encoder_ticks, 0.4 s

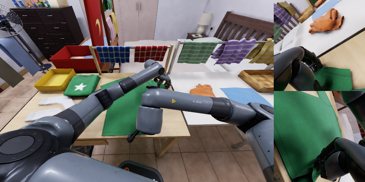R joints 66 35 -64 129 -138 106 -131, 354 8 851, 12 -42 -90, 81 57 -16, 0, tips 16 50 119, 24 54 124, 6 57 125, -13 51 121. L joints 56 18 -42 69 62 -63 -21, 674 -40 798, 2 -2 -100, -44 90 -3, 44, tips 17 -17 123, 26 -77 125, 6 -79 124, -15 -77 121. Torso joints 550. Base. Head 15 47. Camera 126 21 1305, 66 18 -73, 26 -97 0
2803,2451,1316,3521,480,3253,561,0,16,50,119,24,54,124,6,57,125,-13,51,121,2684,2256,1573,2837,2758,1329,1814,44,17,-17,123,26,-77,125,6,-79,124,-15,-77,121,550,0,0,2048,2219,2583

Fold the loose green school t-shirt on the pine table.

2804,2451,1316,3521,481,3253,561,0,21,70,108,23,37,116,6,47,120,-13,51,121,2675,2263,1575,2851,2757,1328,1815,0,19,-45,118,24,-60,122,6,-67,122,-14,-67,121,550,0,0,2048,2219,2583
